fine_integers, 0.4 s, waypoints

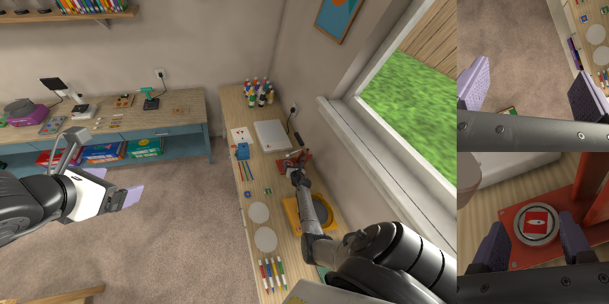R 333 -654 75, 64 -59 -49, -68 -73 0, 58. L 479 62 590, 31 -45 -84, -88 -47 -7, 94. Base. Camera 216 -46 913, 44 -36 -82, -64 -77 0
33335,-65402,7547,22635,-8895,13327,5831,47880,6171,59033,23937,-14587,7608,9400,0,0,0

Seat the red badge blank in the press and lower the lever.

28852,-61317,12888,22618,-8874,13345,1831,47847,6202,59020,23940,-14588,7605,9400,-7,7,0
